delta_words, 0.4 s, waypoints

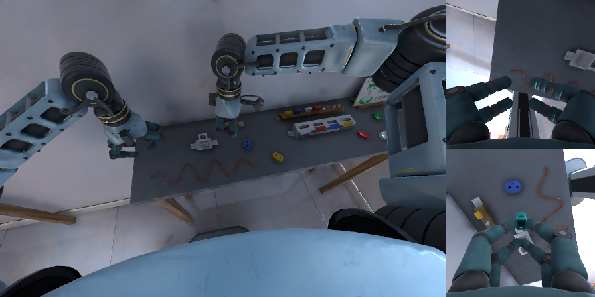R 16 396 326, 1 100 -1, -19 0 -98, 11, tips 19 -13 130, 19 15 130, -19 5 130, -19 -5 130. L -225 384 235, 0 100 0, 89 0 45, 23, tips 19 20 109, 19 -20 109, -19 -20 109, -19 20 109. Base. Head -10 58. Camera 1358, 0 85 53, 100 0 0

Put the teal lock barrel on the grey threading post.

R left 104 down 4 away 4 ccw 19 tipleft 1 close 11t500511496i500481492m500483491r500517491 L right 0 open 1t500500500i500500500m500500500r500500500 B500500500 E501500
